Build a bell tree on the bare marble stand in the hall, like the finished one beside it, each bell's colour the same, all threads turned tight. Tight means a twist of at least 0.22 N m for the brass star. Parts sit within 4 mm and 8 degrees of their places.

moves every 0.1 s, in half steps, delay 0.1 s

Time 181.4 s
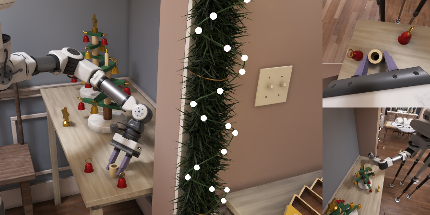C524 R464696539459579454425500567032e415616609

R500500500
hold
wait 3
R499482502
R498462507
R495436518
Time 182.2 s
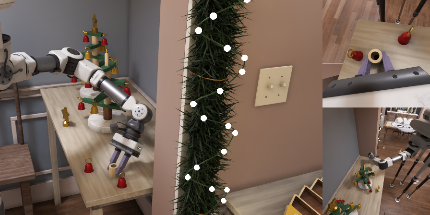C524 R464694539459579454425500567031e414614610

R489418534500498500500
R484410553501490502500e450440528
R481410568499482502500e432440531
R476410580498474501500
R470412588500468500500
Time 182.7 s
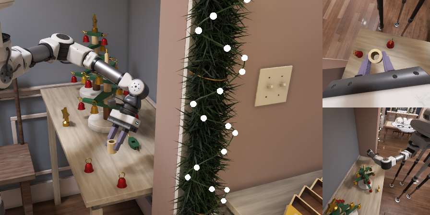C524 R459669554465579449418500557031e398599617

R467414591501462502500
R464414590501458502500
R463410584498452501500e382448502
R459408579498448501500e376444491
R459406579500442500500e379444480
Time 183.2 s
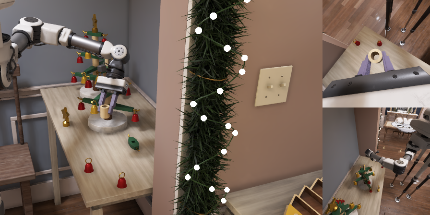C524 R451648576486579440403500523031e367585619

R460406581500440500500e383448471
R464412588500442500500e398454466
R469420597498446501500e419460466
R475428606498452501500
R480434613500456500500
